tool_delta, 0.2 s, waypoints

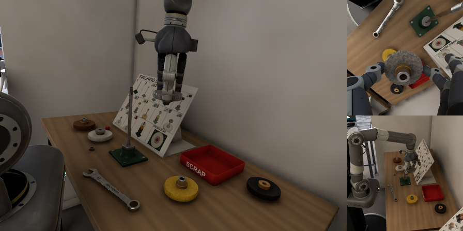R -5 102 575, -1 100 1, 2 -1 100, 77, tips 0 -55 176, 30 95 176, 0 45 177, -30 99 175. Camera 374, 3 28 96, 99 -11 0

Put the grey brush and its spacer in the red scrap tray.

R448500528500499502485t500513499i500500500m500479496r500500500
